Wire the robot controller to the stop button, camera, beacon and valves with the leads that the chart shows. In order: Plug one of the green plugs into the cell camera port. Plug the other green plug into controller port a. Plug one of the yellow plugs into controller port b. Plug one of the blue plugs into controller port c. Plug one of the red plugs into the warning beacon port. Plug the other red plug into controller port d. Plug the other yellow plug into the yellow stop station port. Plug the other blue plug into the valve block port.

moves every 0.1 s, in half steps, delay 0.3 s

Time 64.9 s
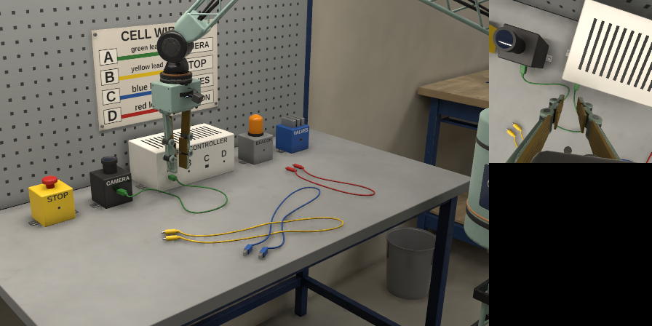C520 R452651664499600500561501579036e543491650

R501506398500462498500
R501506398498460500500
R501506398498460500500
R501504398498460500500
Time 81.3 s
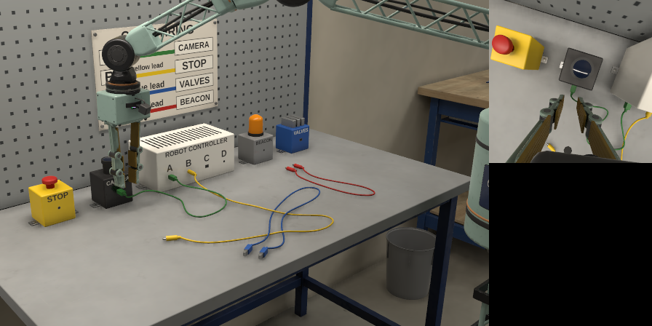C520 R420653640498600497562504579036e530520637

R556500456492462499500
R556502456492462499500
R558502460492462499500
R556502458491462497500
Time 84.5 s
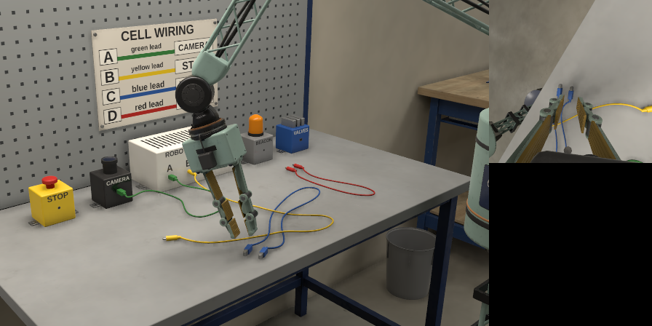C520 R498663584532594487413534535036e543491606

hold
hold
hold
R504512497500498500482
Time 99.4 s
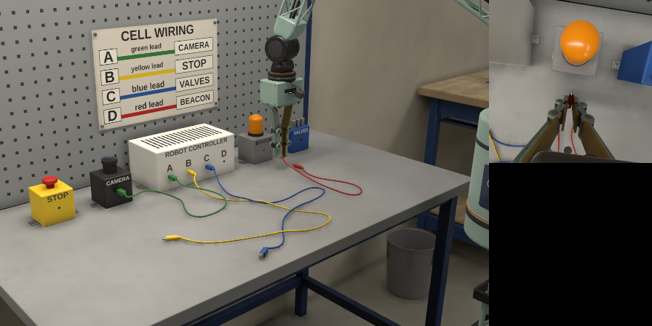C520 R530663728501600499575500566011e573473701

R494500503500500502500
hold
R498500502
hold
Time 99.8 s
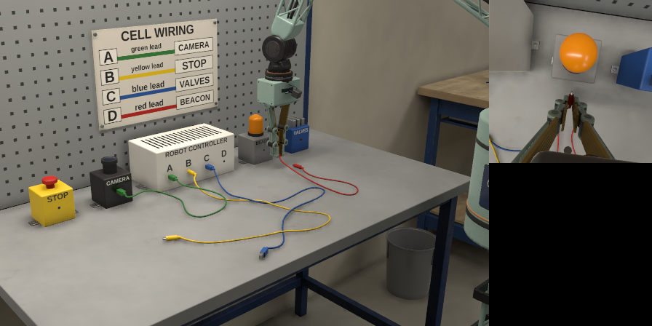C520 R528663730500600500576500565011e573474701

hold
hold
R488500510
R477500520
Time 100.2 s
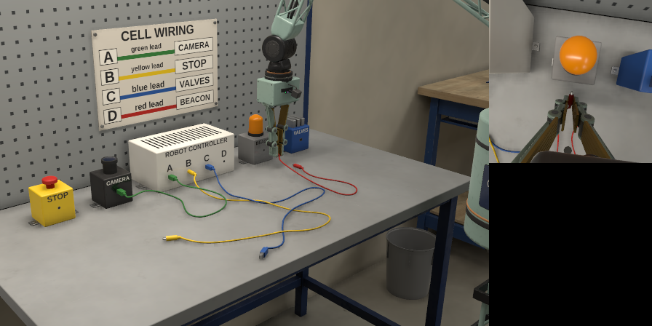C520 R527663731500600500576500565011e573474701

R474500525
R477500522
R483500519
R487500516
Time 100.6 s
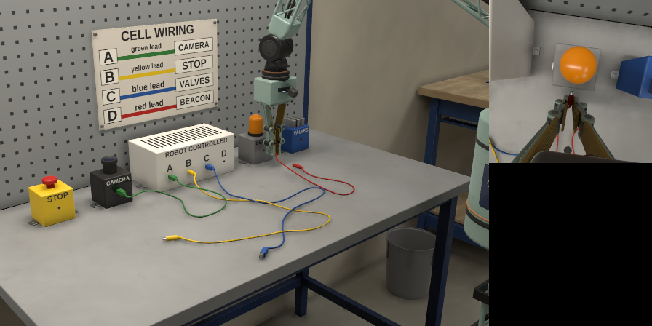C520 R524663733500600500576500565011e572475702

R485502519
R483502519
R485502517
hold
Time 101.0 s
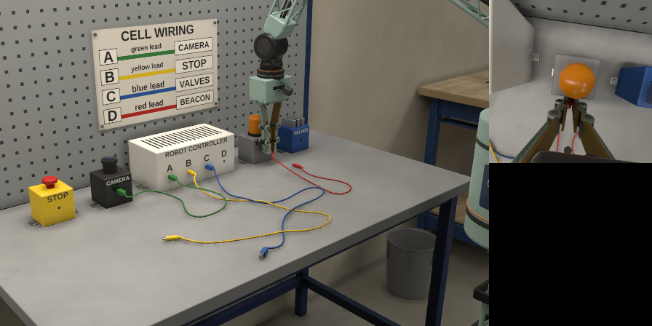C520 R521663736500600499576500565011e572477703

R497502505
R500500500
R502500498
hold
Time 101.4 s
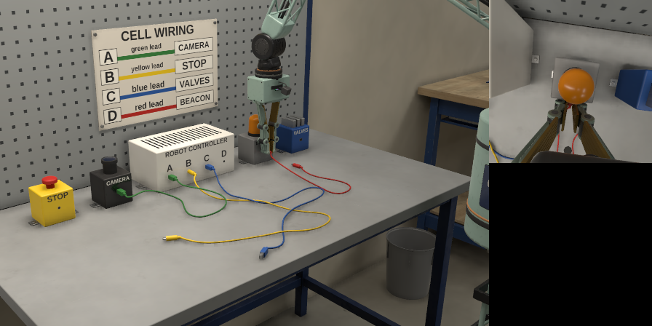C520 R520663737501600499576500565011e571478704

hold
R502500500500500500516
hold
hold
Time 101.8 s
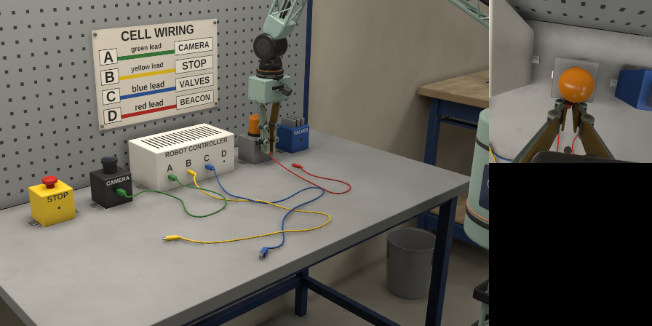C520 R521663737500600500576500565011e572477704

hold
hold
hold
R502488498500500500509
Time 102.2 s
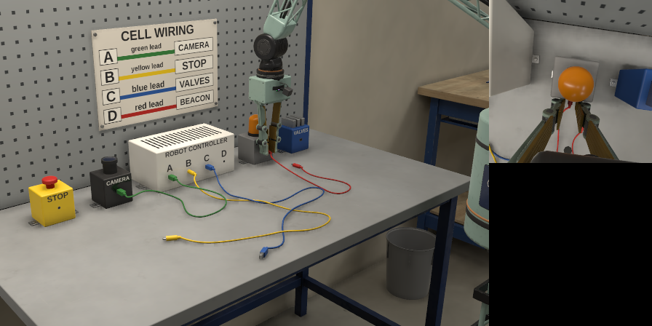C520 R521663737500600500576500565027e572477704

R503468495
R512452488
R526446473500496498500
R545458468500494498500
R568480468500494498500
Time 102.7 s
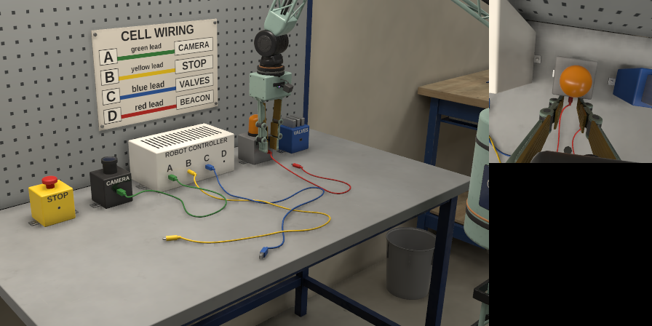C520 R521659736499600500576500565036e573475703

R581506474498494498500
R583524478498494498500
R572536482498494498500
R547546490
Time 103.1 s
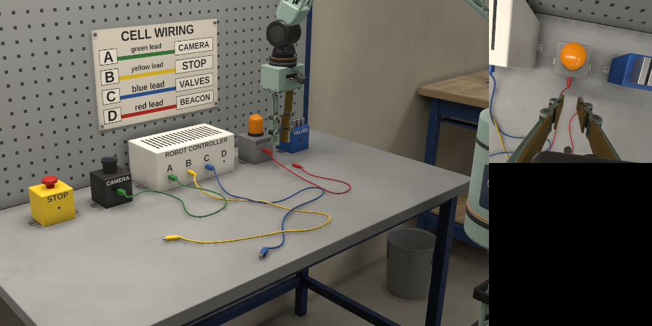C520 R532652730499600501573500568036e579465699

R524544496499496496500
R508534497
R502520498
R500510500
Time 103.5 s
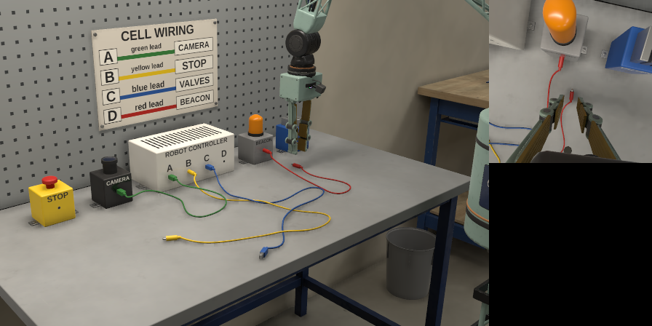C520 R545660727499600500571501571036e582464702

R500506500500500500500
hold
R500500500
hold
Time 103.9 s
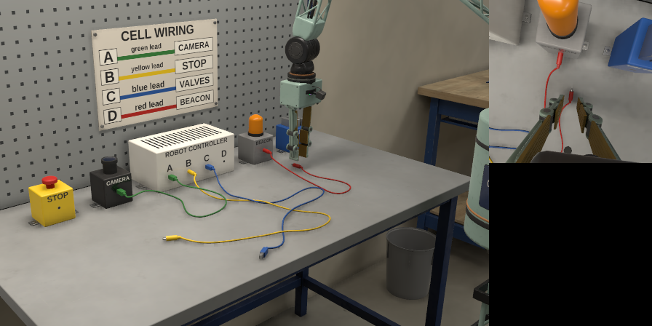C520 R546664727500600500570500571036e579468704

hold
R500516500500500500491
R500530500
R500536500
R500530500
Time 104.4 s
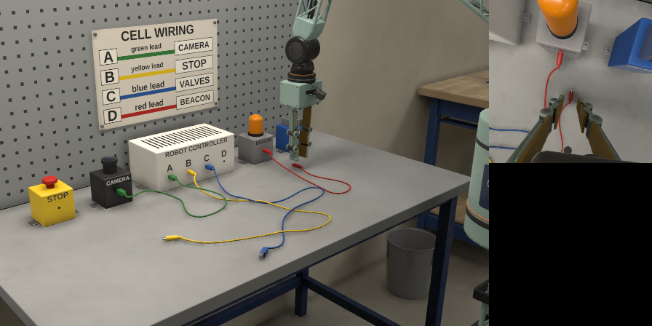C520 R546664727500600500570500571036e579469704

R500522500
R500514502
R500508500
hold
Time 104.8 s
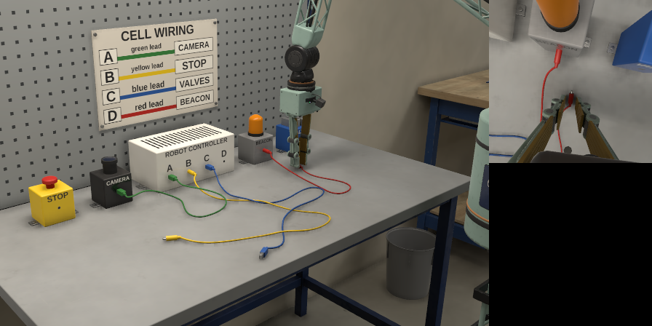C520 R546671727500600500570500571027e576474706

R500504500
hold
R500500500500500500472
hold
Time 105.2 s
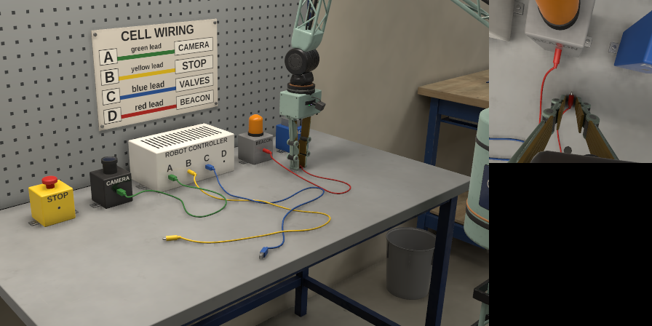C520 R546673727500600500570500571027e575476706

hold
hold
hold
hold
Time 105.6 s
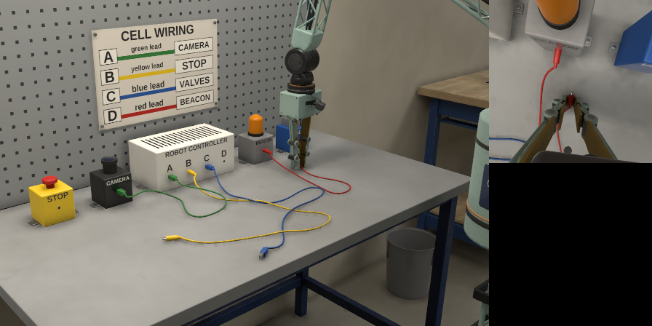C520 R546673727500600500570500571016e575476707

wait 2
R500478500
R500452500
R500426498500502500500
R493420495
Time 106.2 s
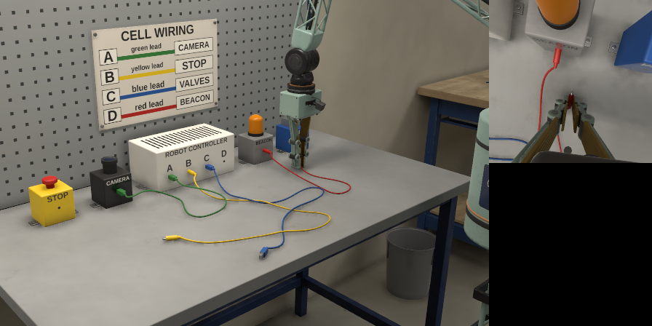C520 R546673727500600500570500571011e575476707

R477436484498502498500
R459460472498504498500
R434486456
R416498445500504498500
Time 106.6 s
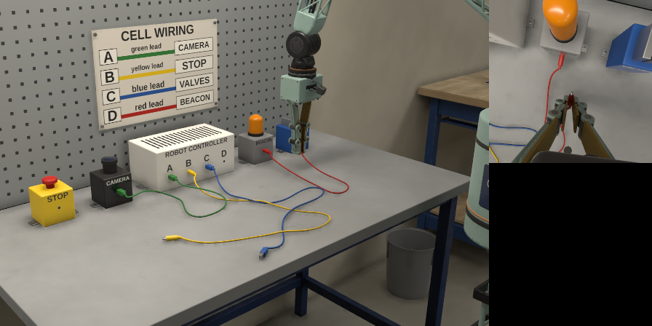C520 R545658727499600501571500571011e581465702

R404504437
R402506435500504502500
R404504435
R404504437499504504500
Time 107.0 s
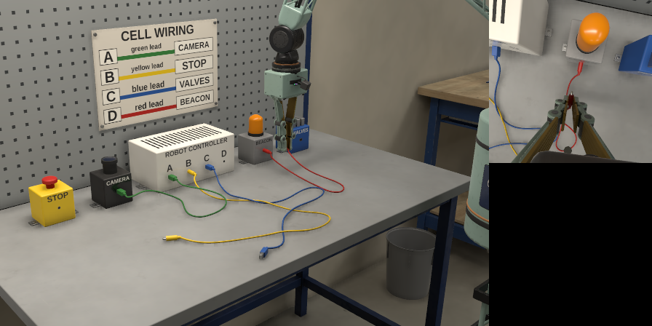C520 R530654717501600500573499568011e576463693

R406510445
R412516456499504504500
R427522478
R445528501
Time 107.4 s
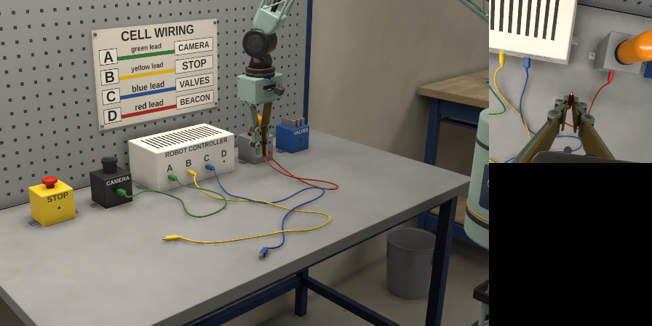C520 R511655703502600501575498567011e566468680

R465526512
R480520513
R488514512499502504500
R492510512
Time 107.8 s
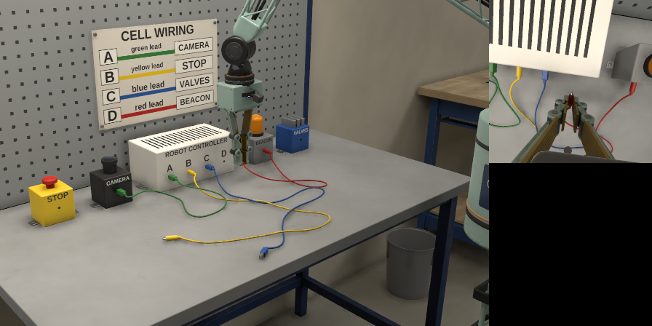C520 R497660700502600501575498566011e558477676

R495506507
R499504504
hold
R500502502
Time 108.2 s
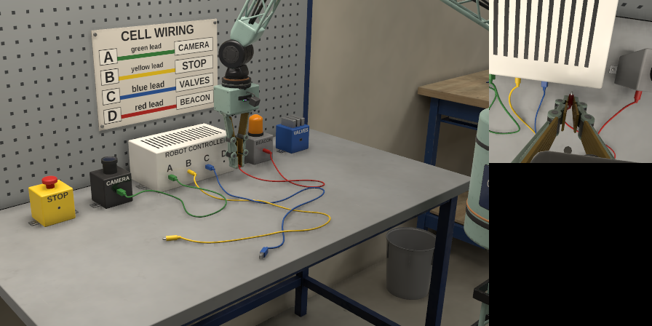C520 R494663702500600500576500565011e556481678

hold
hold
hold
R488500510
R475502520
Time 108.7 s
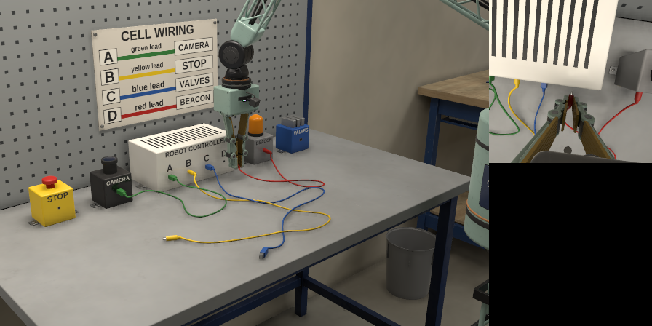C520 R494663702500600500576500565011e556481678

R474502525
R479500522
R483498519
R487502516
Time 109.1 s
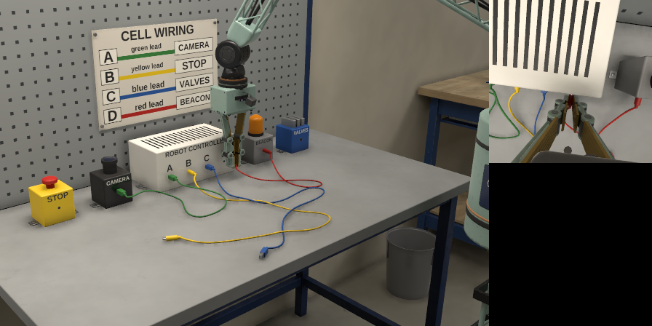C520 R491663705501600500576500565011e555483679

R485502517
R485502519
R485502517
R491502510
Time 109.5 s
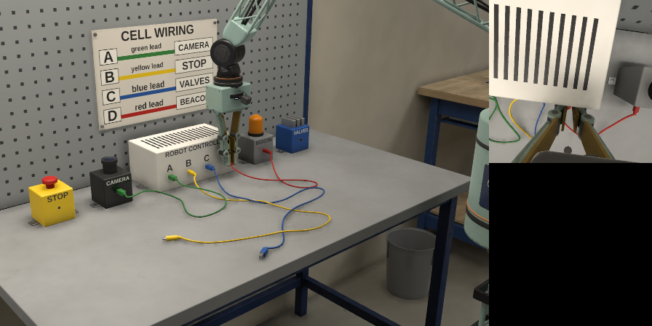C520 R488663708501600499576500565011e555485681

R496502503
R500502498
R502502498
hold
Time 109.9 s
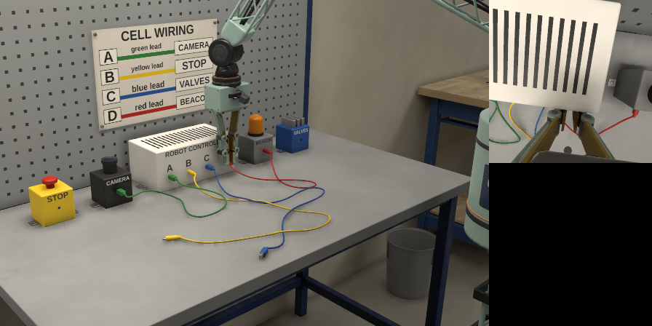C520 R487663709501600499576500565011e554486682

hold
R502500500502500500516
hold
R502500500500500500500
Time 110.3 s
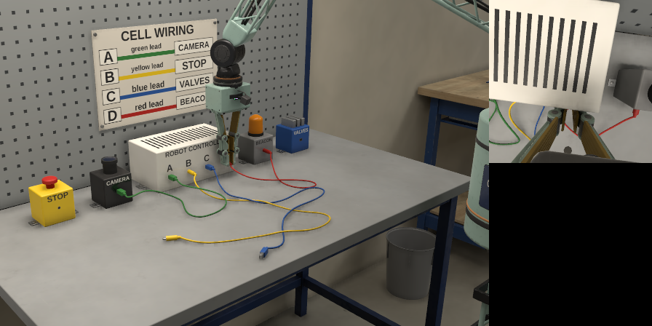C520 R487663709500600500576500565011e555485682

hold
R500500500
hold
R500490498500500500508
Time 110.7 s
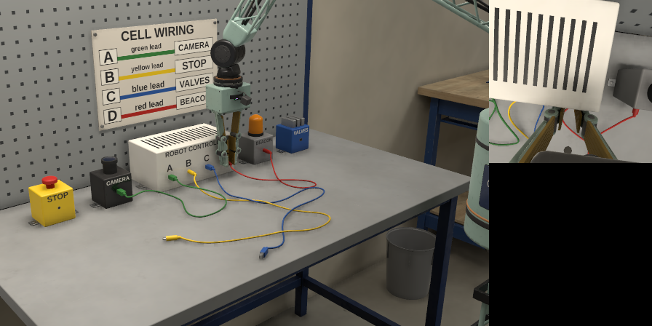C520 R488663709500600500576500565027e555485681

R503470495
R510450486500494500500
R519444470500486500500
R516454451500482498500
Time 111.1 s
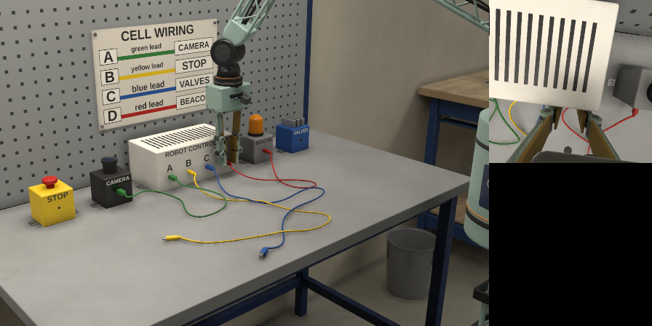C520 R488662708500600500576500565035e555485681

R501472435500480498500
R481490420500478498500
R468500406500476498500
R464502396500474498500
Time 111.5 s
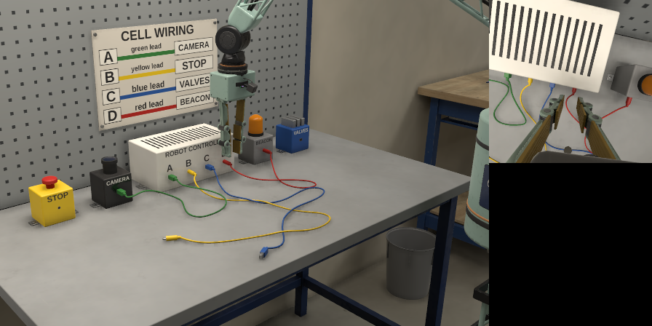C520 R491652701499600500569500572035e559475676

R462504393498474498500
R462504395498474498500
R462504395498474500500
R462504395498474500500
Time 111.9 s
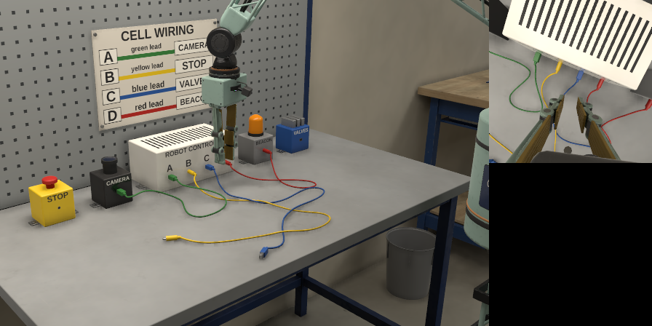C520 R485651681500600501555499583035e556474664

R464502394498474500500
R462504395498474502500
R462504395498474502500
R462502395496474503500
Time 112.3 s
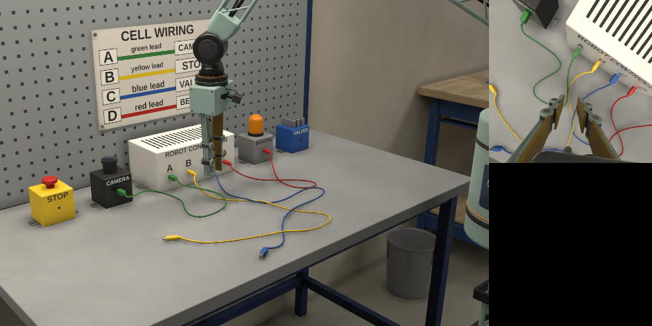C520 R477652659501600501538499592035e551476649

R462502395496474501500
R464504396498474500500
R462504395498474500500
R462504395498474502500
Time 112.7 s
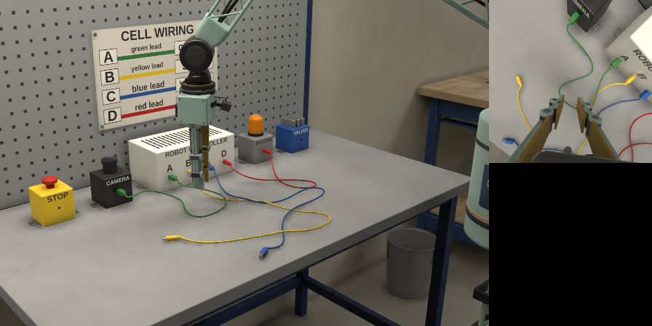C520 R469653637500600501520499598035e548479635

R462502395496474503500
R465508400496474503500
R467516412498476502500
R477528433498480502500
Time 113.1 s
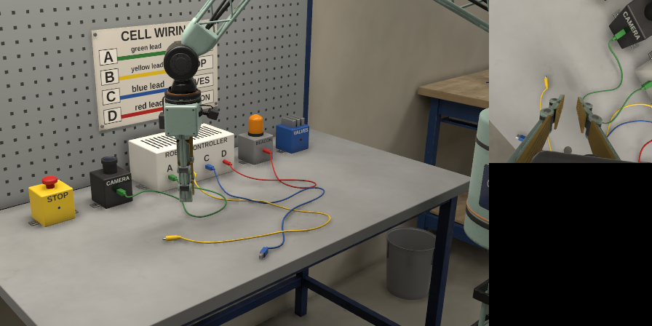C520 R462653615501600501501499600035e545485621

R485542458496486503500
R491542481496492503500
R497532494496496503500
R500518498498496502500
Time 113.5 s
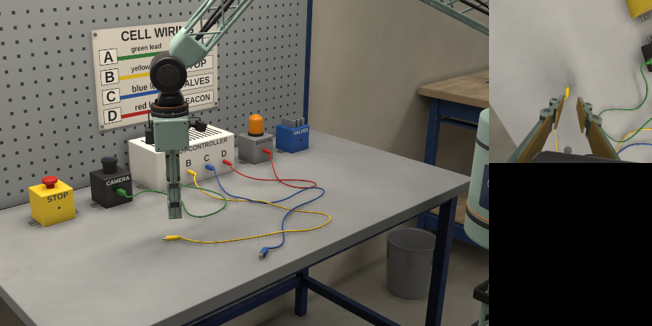C520 R456657598501600502484499599035e542492609

R500510502
hold
hold
hold
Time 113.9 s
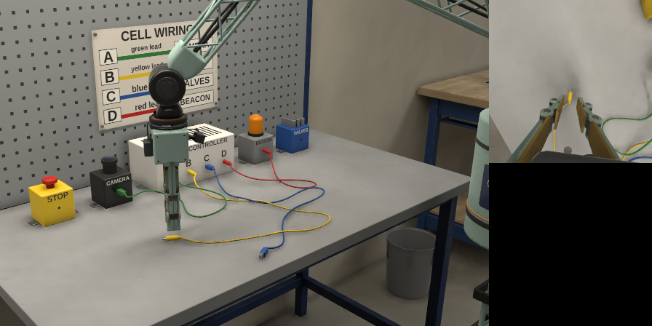C520 R455663596500600501481499598035e540497607

hold
R500502500
hold
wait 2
R500502500
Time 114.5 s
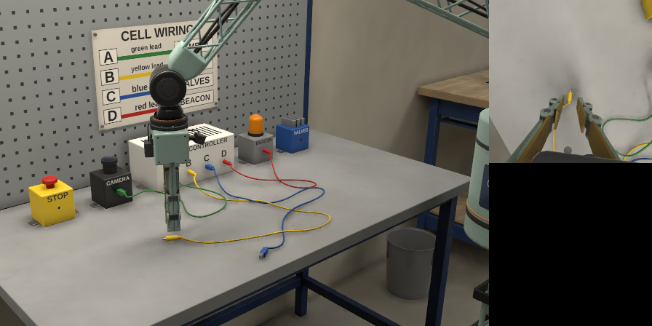C520 R455664596500600500481500598035e540497608

hold
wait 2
R504514497500500500492
R506528497
R504536497
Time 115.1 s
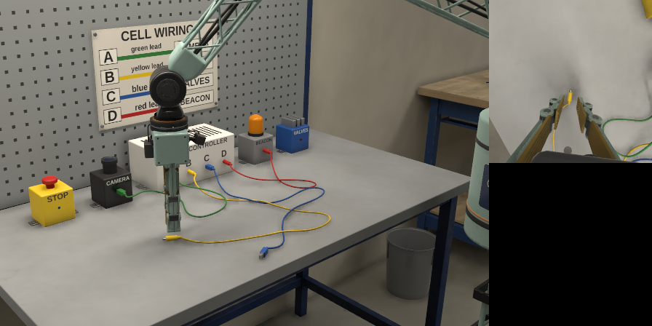C520 R455664596500600500481500598035e539497608

R502530500498500500500
R500522500
R500514500
R500508500
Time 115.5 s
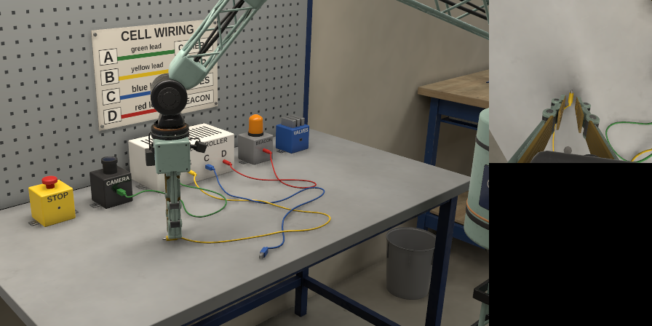C520 R456670596500600500481500598027e538500607

R500506500
R500504500500500500472
R500502500
hold
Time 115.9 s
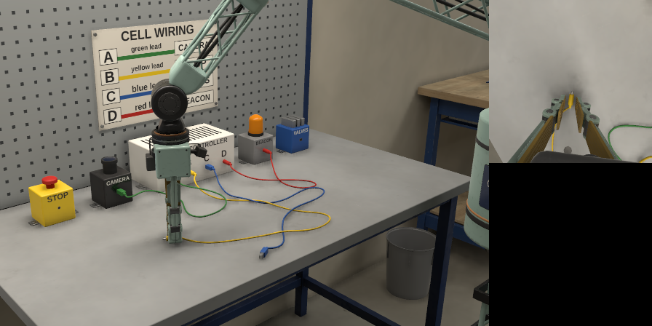C520 R456672596500600500481500598027e537503607

hold
hold
hold
hold
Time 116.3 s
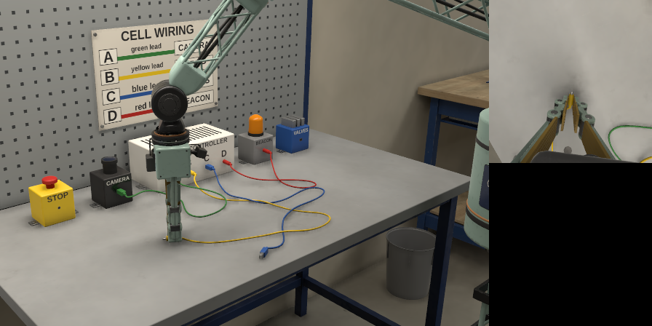C520 R456673596500600500481500598012e537503607

hold
R500478500500502500500
R500454500498504500500
R500434500494512499500
R496432501489522498500
R484440503485528496500
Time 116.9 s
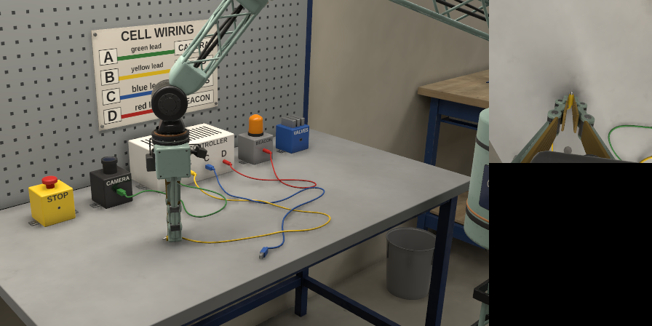C520 R456672596500600499481500598011e538502607

R468450505483530497500
R443474510481532497500
R423492511480532499500
R411504515480534503500
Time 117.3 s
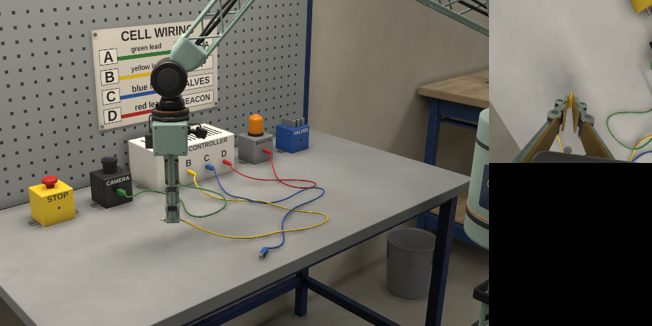C520 R455658596499600494495506600011e541493611

R407506514481536507500
R405506514482536511500
R405508514480536512500
R403506514480536513500
